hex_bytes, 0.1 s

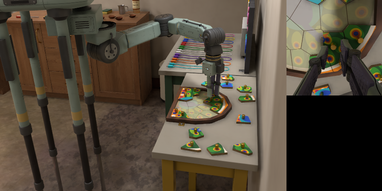R 264 645 1319, 1 100 0, 70 0 72, 24. Base. Camera 707, -2 44 90, 100 5 0

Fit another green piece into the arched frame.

77B89E7E57FD7FB736CD2800800800
